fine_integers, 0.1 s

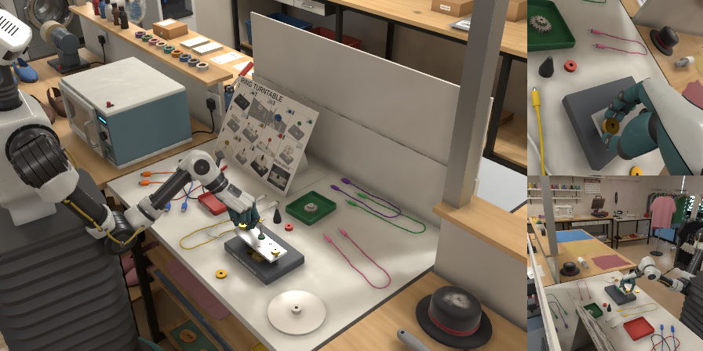R 484 -271 949, 0 0 -100, 69 -73 0, 20, tips 15 27 124, 25 61 126, 7 64 125, -10 40 66, -22 39 60. Camera -87 -1423 1955, 41 73 -55, 86 -51 -5
48401,-27147,94885,29185,11602,11,2026,1471,2735,12412,2455,6076,12595,651,6447,12522,-1000,4024,6601,-2158,3922,5998

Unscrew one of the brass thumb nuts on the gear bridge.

48335,-27138,94806,28014,14228,1,296,1572,3635,12213,2359,5698,12485,651,5947,12322,-1000,4024,6301,-2058,3922,5698
